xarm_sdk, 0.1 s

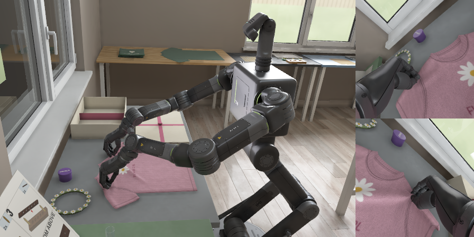R 635 -158 16, 0 0 -100, 100 0 0, 0, tips 16 47 121, 20 60 125, 4 57 124, -12 54 122, -28 55 109. L 637 101 34, 2 0 -100, -100 0 -2, 0, tips 14 -49 122, 22 -51 126, 4 -50 124, -12 -55 122, -28 -56 109. Base. Camera 555 1173 812, -16 -90 -41, -99 15 5
right.set_servo_cartesian([635.4, -157.9, 15.9, -180.0, 0.0, 90.0])
right.set_gripper_position(0)
right.move_thumb(16.2, 47.0, 121.4)
right.move_index(20.5, 59.7, 125.4)
right.move_middle(3.5, 57.4, 124.3)
right.move_ring(-12.1, 54.0, 121.6)
right.move_little(-27.6, 55.4, 109.2)
left.set_servo_cartesian([637.0, 101.4, 33.8, -178.6, -0.2, -90.2])
left.set_gripper_position(0)
left.move_thumb(13.5, -49.1, 121.5)
left.move_index(21.8, -51.2, 125.7)
left.move_middle(3.6, -49.7, 123.8)
left.move_ring(-12.5, -55.2, 121.6)
left.move_little(-27.8, -56.2, 109.4)
base.move(0.0, 0.0, 0.0)

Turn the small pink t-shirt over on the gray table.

right.set_servo_cartesian([635.4, -158.0, 15.3, -180.0, -0.1, 90.0])
right.move_thumb(18.4, 66.7, 111.2)
right.move_index(20.5, 44.2, 119.2)
right.move_middle(4.1, 51.2, 121.6)
right.move_ring(-12.1, 54.8, 121.7)
right.move_little(-27.6, 55.4, 109.3)
left.set_servo_cartesian([630.9, 101.3, 33.5, -178.4, -0.1, -90.2])
left.set_gripper_position(60)
left.move_thumb(13.6, -35.7, 123.5)
left.move_index(22.9, -56.7, 126.8)
left.move_middle(3.1, -56.5, 125.4)
left.move_ring(-12.5, -56.4, 121.6)
left.move_little(-27.8, -59.5, 109.4)
base.move(0.1, 0.0, 0.0)
